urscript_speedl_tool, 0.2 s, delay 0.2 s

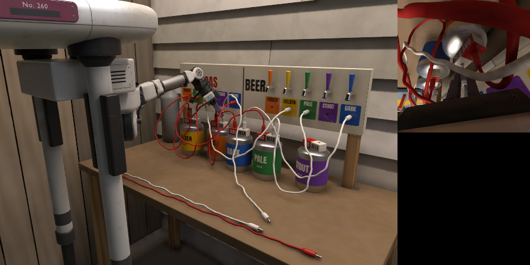R 105 308 1441, 56 83 -2, 3 0 100, 14. Base. Camera 539, 0 27 96, 100 1 0

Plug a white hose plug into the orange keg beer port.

speedl(in_tool([0.023, 0.004, 0.021, 0.00, 0.00, 0.00]), a=5)
rq_move(255)
set_base([0.000, 0.000, 0.00])
